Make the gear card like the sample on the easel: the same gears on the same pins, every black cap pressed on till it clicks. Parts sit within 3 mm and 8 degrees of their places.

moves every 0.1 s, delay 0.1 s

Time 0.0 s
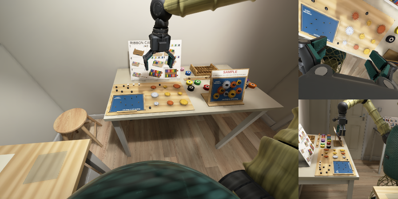C545 R513565376500600500598500519112e614485316

hold
R494505500500502500500
R486514501500506500500
R477523503500510500500
R470529504500513500500e468495516
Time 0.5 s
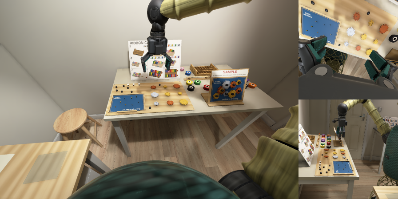C545 R509569376500600500599500513112e611484318

R467533504500515500500e464496519
R466534504500515501500e462497518
R468531503501514501500e463498516
R472527503501513501500
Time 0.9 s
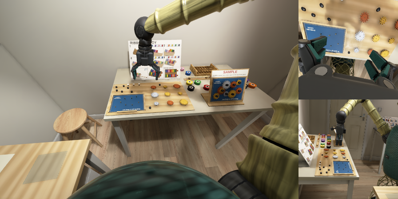C545 R493585378501600500599499488112e591482327

R477522502500510501500
R483517501500507501500
R489512501501505500500
R493506501501503500500
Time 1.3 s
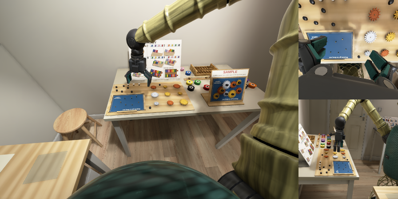C545 R486592379500600500597500476112e582482330

R496502500
R499501500500501501500
R500500500
R500499500500500500500
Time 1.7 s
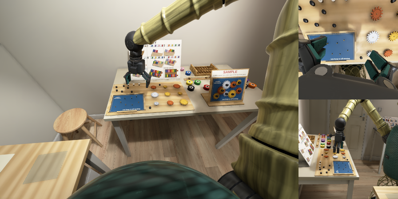C545 R484594379500600500597500474112e579481331

hold
hold
R499501502500499500460
R495506511500497500460e497509511
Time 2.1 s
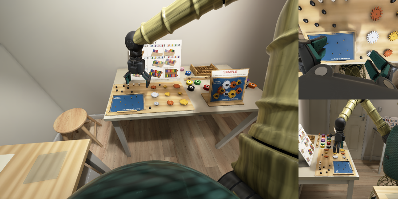C545 R484593380500600500597500474112e579481331

R490512523500494500460e492517520
R487519535499490500460e485523527
R484522541500488500460e480528530
R482524544500488500466e478530531
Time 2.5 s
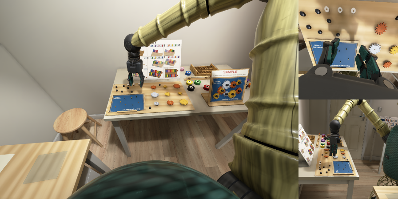C545 R480599391500600499599500486055e576488339

R482523544500488500500e478531529
R485520539501489500500e481529524
R487517532501491500500e483525519
R490512524501493500500e487518514
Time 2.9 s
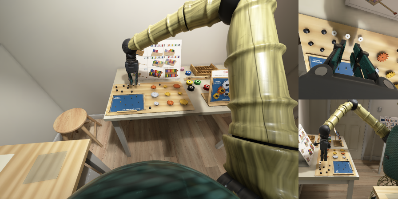C545 R473609409501600499600499503024e566501351

R493508516501495500500
R497504507
hold
hold
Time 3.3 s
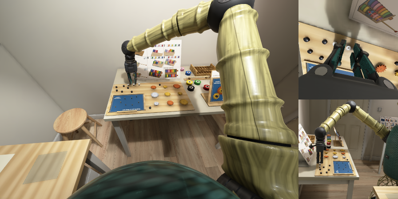C545 R470612415501600499600499509024e562508356

hold
hold
R500506499
R501511499
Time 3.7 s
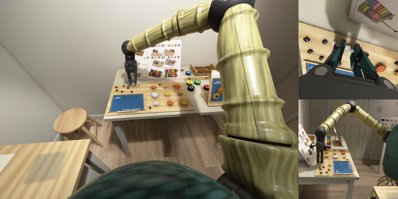C545 R470612415501600500600499509024e562507355

R500512499
R500508500501500500500
R500504500
hold
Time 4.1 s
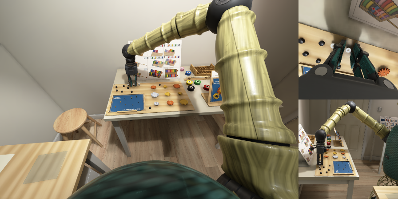C545 R470617415501600500600499509024e561509356

hold
R500499500500500500476
hold
hold
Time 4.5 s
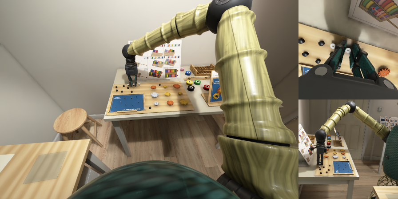C545 R470617415501600500600499509010e561508356

hold
hold
hold
R500492500
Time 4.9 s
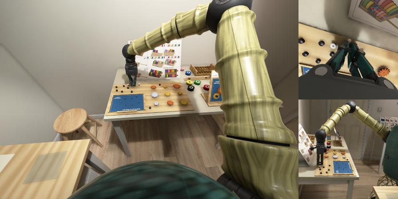C545 R470617415501600500600499509009e561508356

R499485498e504495497
R496485487e504492495
R493492476
R490496464
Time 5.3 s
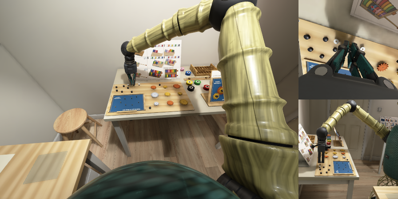C545 R469612411501600500600499509009e562506355

R488498457e497484489
R487499454e496486489
R488500455e495486489
R489500459e494487491
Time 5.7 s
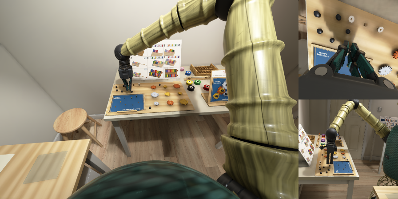C545 R464611393501600501600499509009e561499349

R490500464
R492503472
R494504479
R496504487
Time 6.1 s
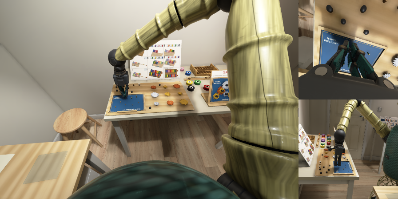C545 R460612377501600501600499508009e557493345

R498503492
R499502497
hold
hold
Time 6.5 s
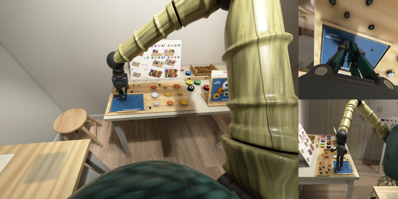C545 R460613375501600500600499509009e556492345

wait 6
R500503500
R500505500
R500506500e501506504
R500506500e501506504
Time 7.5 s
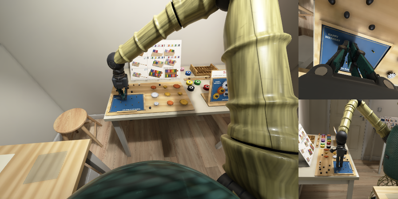C545 R460615376501600500600499509009e556493345

Re500502502
hold
hold
hold
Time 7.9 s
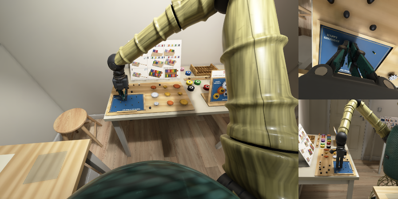C545 R460616376501600500600499508009e556494346

R500504500
R500507500
R500505500
R500502500500500500510
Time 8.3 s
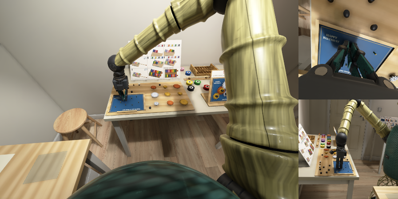C545 R460618376501600500600499509009e556495347

R500500500500500500508
hold
hold
hold
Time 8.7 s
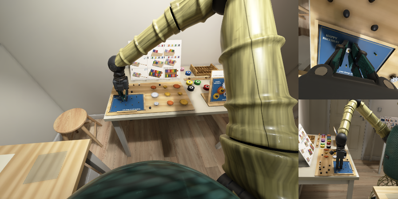C545 R460618376501600500600499509016e555495347

hold
R501489500
R503480499500500500527
R514482497500504500500
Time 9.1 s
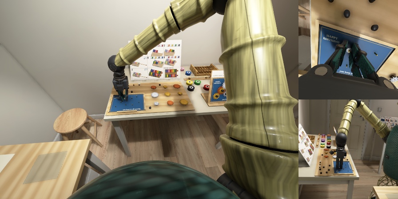C545 R460617375501600500600499509016e556494346

R528491494500509499500e522489489
R540496491500513499500e530487485
R548499488500516500500e535484481
R551499487500518500500e536484478
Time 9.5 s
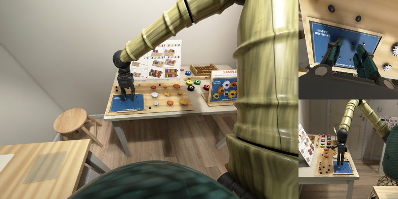C545 R471612373501600500600499497044e565488341

R552499488500518500500e536485477
R552499488499518499500e535486476
R551499488499517499500e533488475
R545500489500515499500e529490477
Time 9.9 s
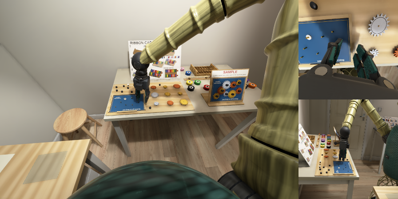C545 R494612368500600500595500470044e582482331

R537500491500513499500e524492480
R527501494500510499500e516495486
R518502496500506499500
R509501498500503499500
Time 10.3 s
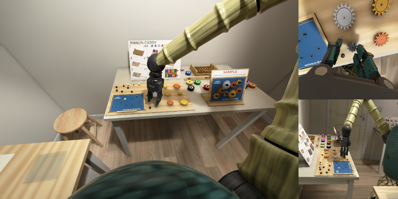C545 R510612364500600500587500451044e593479322

hold
hold
hold
hold
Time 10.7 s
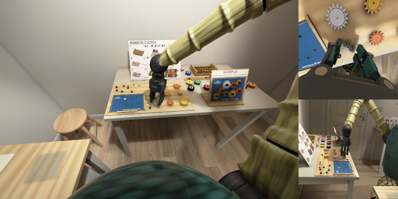C545 R513612363501600500586499449044e594478321

R499506500500501500500
R499511500499501500500
R499511500
R500508500
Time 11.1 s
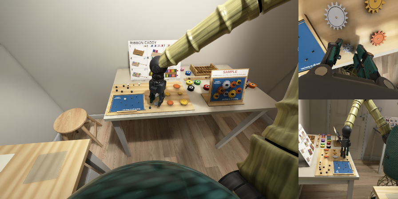C545 R513614363501600499586499448044e593479322

hold
hold
R500500500500500500476
hold
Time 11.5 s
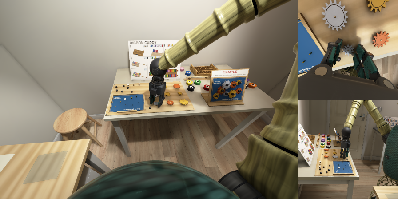C545 R513617363501600499586499448044e592479323

hold
hold
hold
hold
R499492500
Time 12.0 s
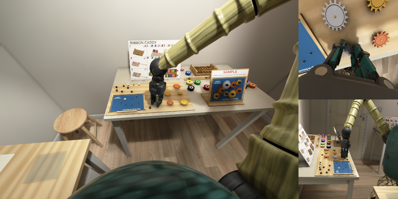C545 R513617363501600499586499448028e592479323

R497485500e507497493
R488486499500498500500e499498499
R477493499500495500500e487499506
R464498499500492500500e475501512
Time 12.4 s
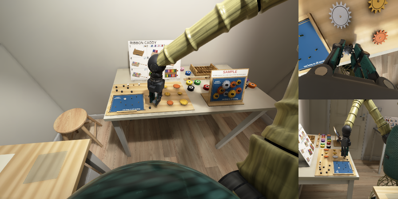C545 R509612363501600499587499450028e592478322

R457499498500491500500e469503516
R455500499500490500500e467504517
R454500499500490501500e468505516
R454500498500490501500e468506515
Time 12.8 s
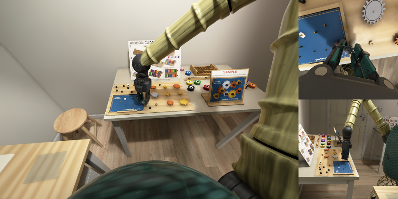C545 R488611363502600499594498465028e575480330

R456500498500490501500e469507514
R460500498500492501500e471507512
R465501499500493501500e475507510
R472503500500494501500
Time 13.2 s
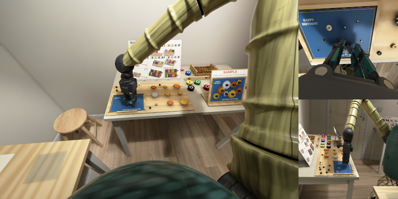C545 R472612362502600499597498476028e565482334

R480506499500495501500
R488506500
R493504499500499500500
R497501499500499500500
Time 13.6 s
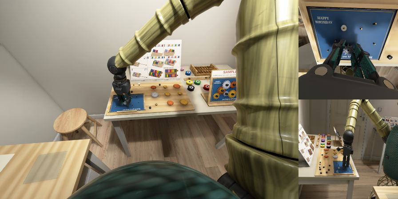C545 R464614362501600499598499482028e557484337

R499500500
hold
hold
hold
hold
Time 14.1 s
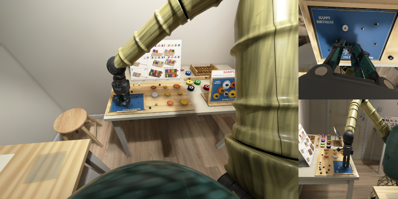C545 R464614362501600499598499482028e556484337

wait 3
R500503500
R500506499500499500500
R500507499
R500506500
hold
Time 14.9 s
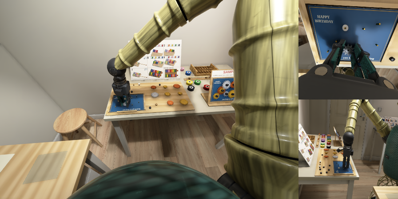C545 R464616362501600499599499483028e555485338

hold
hold
R500502499e500502502
R500505500e499503503
